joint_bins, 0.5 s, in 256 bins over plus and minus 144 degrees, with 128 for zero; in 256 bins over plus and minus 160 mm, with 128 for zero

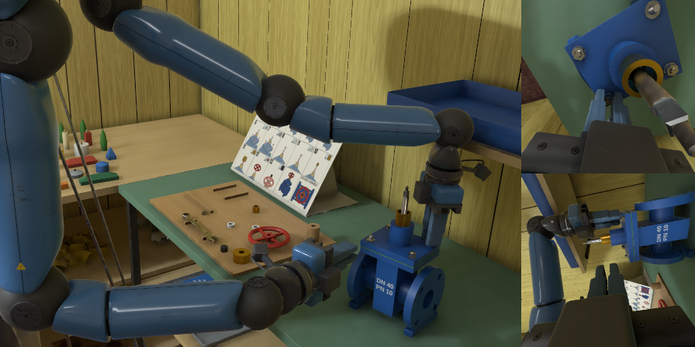R joints -7 -10 102 88 -40 2, 521 -16 991, 68 73 0, 0 0 -100, 7. L joints -10 56 35 -1 -93 -162, 705 112 960, -3 2 -100, -15 99 3, 12. Torso joints 720. Base. Camera 373 -938 1497, 0 93 -37, 100 1 2

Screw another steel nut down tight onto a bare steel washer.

128 128 128 128 128 128 23 128 128 127 128 128 129 74 128 128 128 128
